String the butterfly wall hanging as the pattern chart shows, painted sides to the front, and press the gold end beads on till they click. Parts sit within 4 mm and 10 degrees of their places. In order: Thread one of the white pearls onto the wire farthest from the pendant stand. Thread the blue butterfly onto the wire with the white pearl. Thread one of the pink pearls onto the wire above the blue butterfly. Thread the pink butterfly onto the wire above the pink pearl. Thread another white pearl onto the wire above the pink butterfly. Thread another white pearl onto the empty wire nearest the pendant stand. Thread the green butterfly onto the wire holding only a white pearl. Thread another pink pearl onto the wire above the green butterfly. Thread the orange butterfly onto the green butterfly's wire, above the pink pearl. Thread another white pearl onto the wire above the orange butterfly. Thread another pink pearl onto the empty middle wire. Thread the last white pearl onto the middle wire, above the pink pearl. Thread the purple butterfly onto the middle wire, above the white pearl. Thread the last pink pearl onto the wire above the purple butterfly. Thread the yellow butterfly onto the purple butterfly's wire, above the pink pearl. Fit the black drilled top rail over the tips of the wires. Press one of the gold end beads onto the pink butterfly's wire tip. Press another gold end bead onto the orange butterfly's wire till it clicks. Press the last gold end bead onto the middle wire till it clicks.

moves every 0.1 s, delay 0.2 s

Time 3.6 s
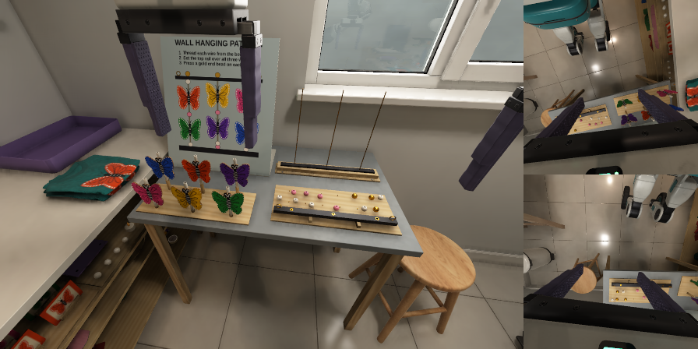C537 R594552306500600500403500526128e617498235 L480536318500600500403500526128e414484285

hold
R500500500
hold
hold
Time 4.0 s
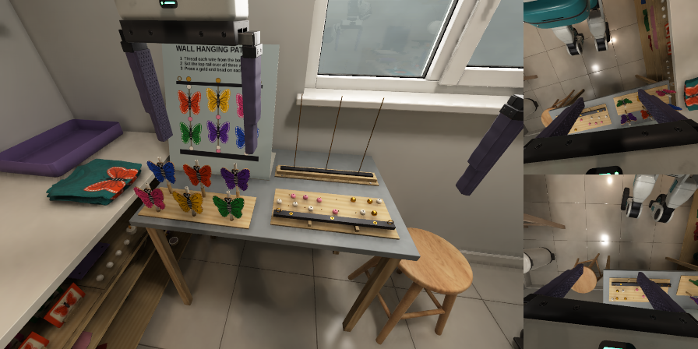C537 R594554306500600500404500526128e617499235 L480538318500600500403500526128e414484285

R500505502501504498460 L498502502500495500460
R499513505502509496460 L494505504500490499460
R498523509505515493460 L489510507501482498460
R498531513508521490460 L485514510501475497500
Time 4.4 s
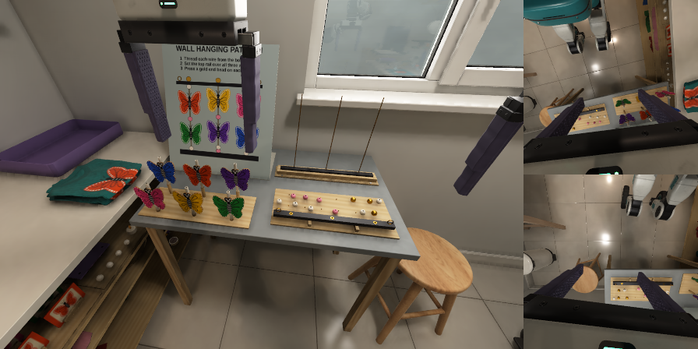C537 R594556307503600501406502533124e617499236 L479539319501600500402501519128e412485285

R497537515511525490460 L483516512500470497460
R495541516514527492460e495499508 L482517512500467497460e481512499
R492543516517528496460e498506509 L483518512500466496460e479517501
R487541516519527500460e502514511 L484518511500466496460e479518501
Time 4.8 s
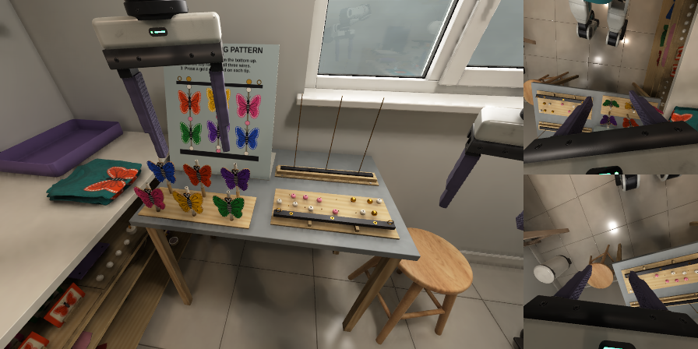C537 R593573313520597513425507565077e615499239 L471546324505600502404505474079e405489284

R483540514520526504474e502515511 L484517511499466496465e481515499
R478539512521526507500 L485517510499466496500e482517499
R472536508520525512500 L485517510499465496500e482518499
R468534504518524516500 L485516510499466495500e482519499
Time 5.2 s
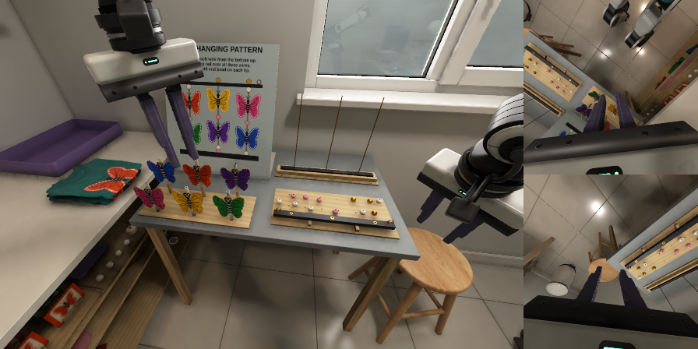C537 R585591319526591532458481589030e615504245 L464554329509599505430510429023e396496284

R465531501516524518500 L485515509499466495500e484517497
R462527499514524519500 L486515509499466496500e486514495
R460523496512525521500 L486513509498466495500e487516497
R459520494510525522500 L487512508497466495500e487516497
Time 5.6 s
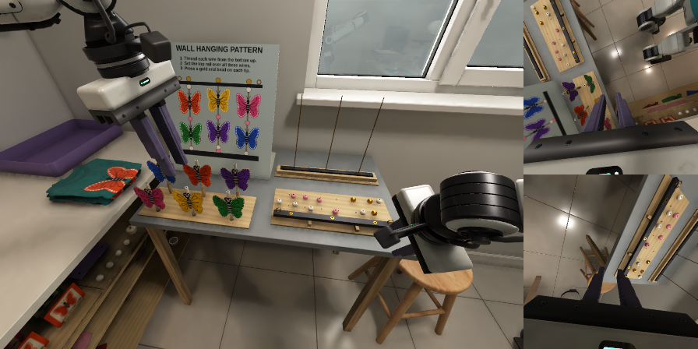C537 R570604320517587546500454589030e614512252 L458561333513599509477512403023e389504283

R458515493508526521500 L488511508497466494500e489511495
R459512492506526521500 L490510507497467494500e489512495
R458508491505526521500 L492507505497469494500e490514496
R458505490504527521500 L495505503497473494500
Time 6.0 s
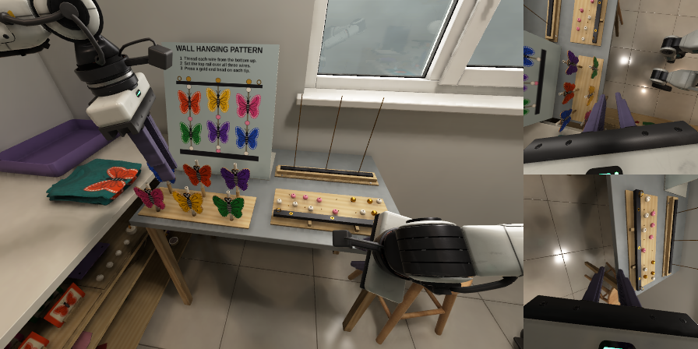C537 R551612317509585552548451573030e610523261 L452566337517598512529507405023e384510281

R457502489504528520500 L498503502498480495500
R457499487503528520500 L500501500499487496500
R457495485503527520500e472519520 L501500500499494498500
R458492483502527519500e466511520
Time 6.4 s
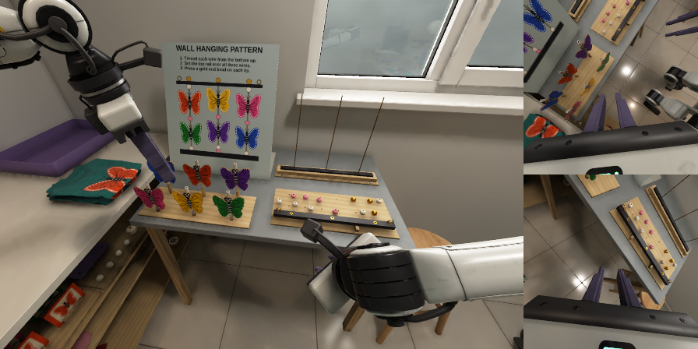C537 R532613312505584554586469541030e600534270 L451567337520597515559500419023e381514279

R461491482501526517500e465512519
R467490483501523515500e469513514
R476492487501517512500e477509509
R485495491500511508500e485505505
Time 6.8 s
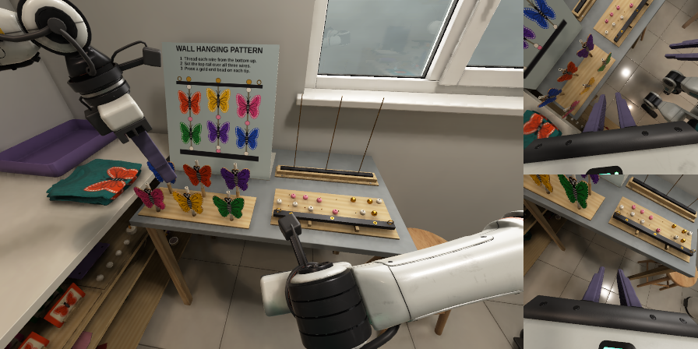C537 R515609304504584554600493504030e586539278 L451567337520597515559500420023e381513280

R493497495e493504502
R498499499500501501500e498503500 L500499500
Re500499500
hold
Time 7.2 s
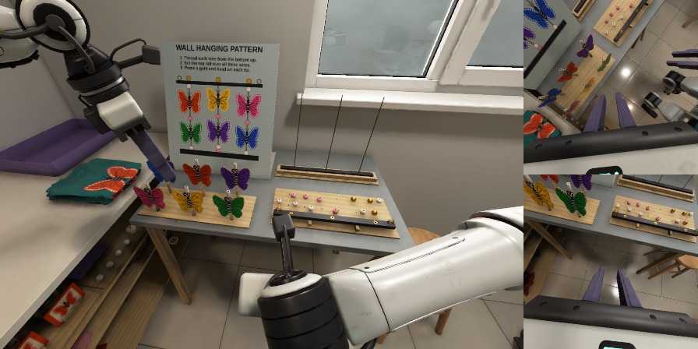C537 R511608302503584554600500493030e582542279 L451568337520597515559500419023e381514280

hold
hold
hold
B500500497
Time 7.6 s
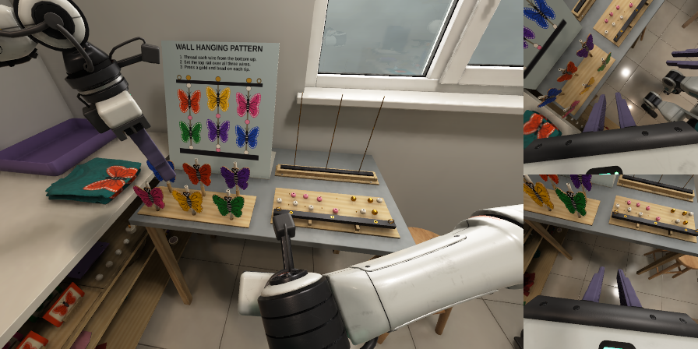C537 R511606302503584554600500493030e582540279 L451566337520597515559500419023e381513280

B500500488
B500500475
L501500500 B500500462
B500500451
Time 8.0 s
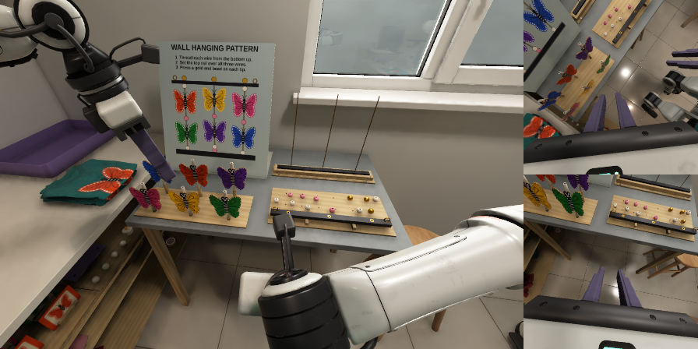C537 R511607302503584554600500493030e582540279 L451566337520597515559500419023e381513280

R501500500 L501500500 B500500442
B500500435
L501500501 B500500430
B500500427
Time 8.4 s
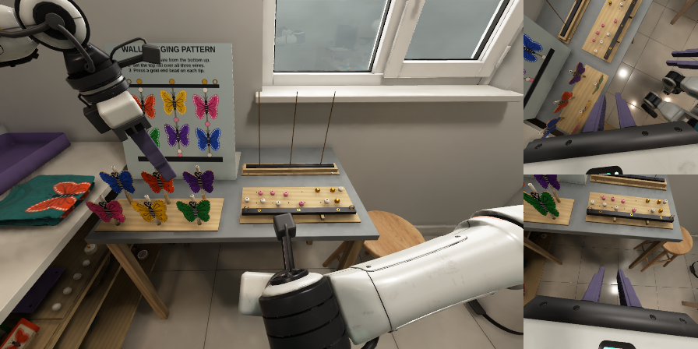C537 R511607302503584554600500493030e582540279 L452566337520597514559500419023e381513280

B500500427
B500500429
B500500434
B500500441
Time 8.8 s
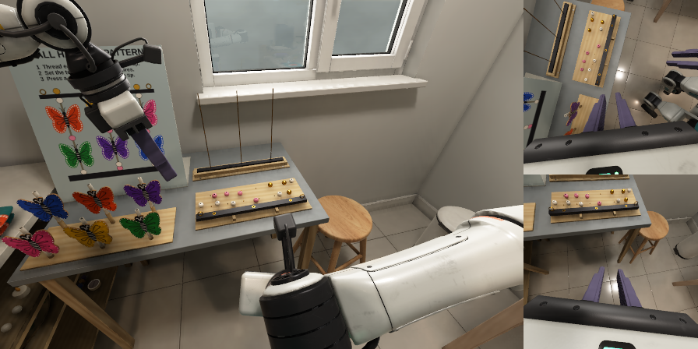C537 R511607302503584554600501494030e582540279 L452566338520597514559500419023e382513280

B500500449
B500500460
L499500499 B500500472
R499500500 B500500484
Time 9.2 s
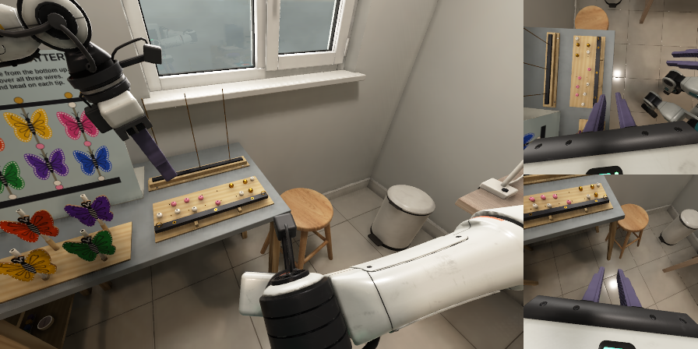C537 R511607302503584554600501494030e582540279 L452566338520597514559500419023e381513280

B502500495
L499500500 B509500501
B519500501
R500501501 B530500500
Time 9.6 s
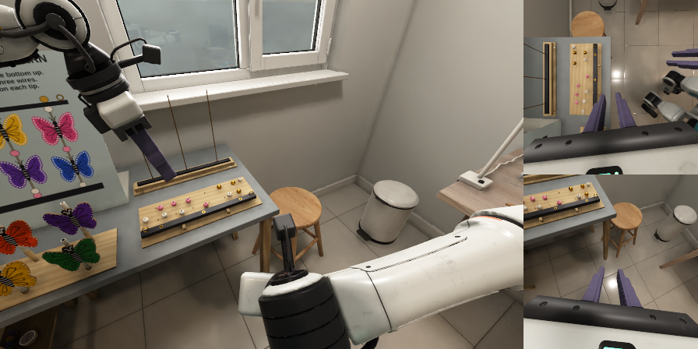C537 R511606302503584554600500494030e582540280 L451566337520597515559500419023e381513280

B540500499
B548500499
B554500500
B560500500
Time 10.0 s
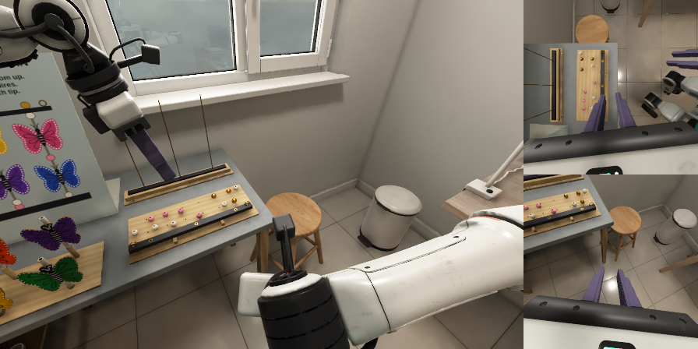C537 R511607302503584554600500493030e582540280 L451566337520597515559500419023e381513280

B563500500
B565500500
B565500499
B563500499
